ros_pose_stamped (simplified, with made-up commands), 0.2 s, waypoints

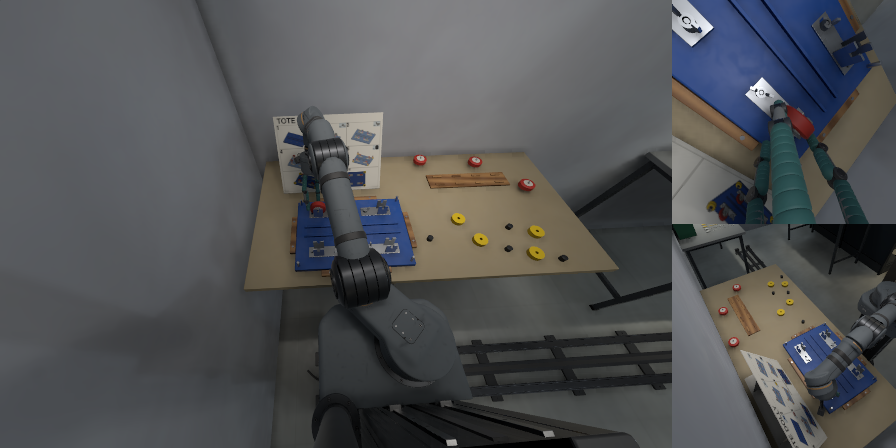R 574 198 53, -35 0 -94, -94 2 35, 69. Base. Camera 12 164 734, 56 -4 -83, -6 -100 0
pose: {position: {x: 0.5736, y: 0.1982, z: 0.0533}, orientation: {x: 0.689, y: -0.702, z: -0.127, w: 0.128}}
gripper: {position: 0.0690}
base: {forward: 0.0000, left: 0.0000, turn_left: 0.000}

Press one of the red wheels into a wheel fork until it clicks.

pose: {position: {x: 0.5737, y: 0.1991, z: 0.0563}, orientation: {x: 0.689, y: -0.702, z: -0.127, w: 0.127}}
gripper: {position: 0.0792}
base: {forward: 0.0000, left: 0.0001, turn_left: 0.000}
